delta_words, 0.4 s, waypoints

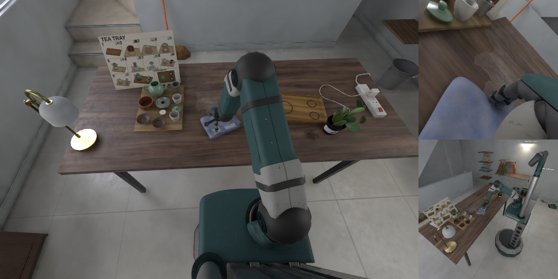R 29 823 589, 0 100 -2, -23 2 97, 96, tips 18 -8 123, 22 107 124, 6 109 125. Base. Head 0 60. Camera 848, 0 87 50, 100 0 0

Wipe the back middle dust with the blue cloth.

R right 107 down 3 away 4 tipnear 1 cw 11t499500500i500498501m498496501 B500500500
